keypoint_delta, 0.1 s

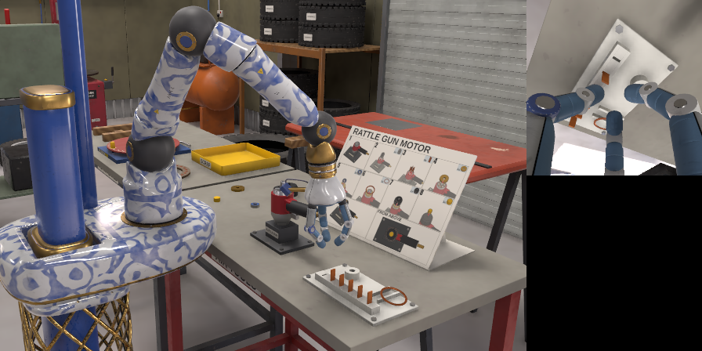R 148 520 1193, 12 99 -3, 79 -8 60, 24, tips 0 -20 147, 18 10 147, -17 10 147. Base. Camera 637, 0 30 95, 100 0 0

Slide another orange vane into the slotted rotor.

R520532479474498509477503504i500500500m500500500 B500500500
